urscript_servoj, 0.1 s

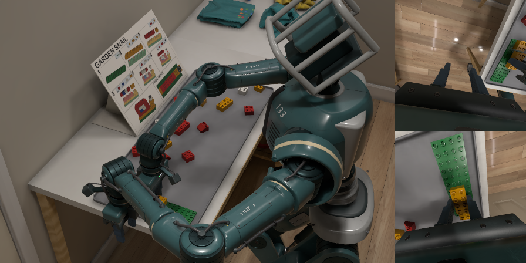R joints 81 -9 -97 63 -95 82 84, 454 116 49, 0 -1 -100, 18 98 -1, 30. L joints 95 61 -97 101 91 -87 30, 461 316 141, 0 1 -100, -18 -98 -1, 46. Torso joints 357. Base. Camera 73 1073 1188, 19 -73 -65, -97 -25 -1
servoj([1.4201, -0.1558, -1.6890, 1.1061, -1.6629, 1.4257, 1.4587]) # right
rq_move(185) # right
servoj([1.6556, 1.0637, -1.6908, 1.7602, 1.5953, -1.5249, 0.5161]) # left
rq_move(149) # left
set_torso([0.357])
set_base([0.000, 0.000, 0.0000])

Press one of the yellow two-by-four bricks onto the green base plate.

servoj([1.4035, -0.1659, -1.7000, 1.0739, -1.6725, 1.4096, 1.4433]) # right
rq_move(212) # right
set_base([0.000, 0.000, -0.0001])
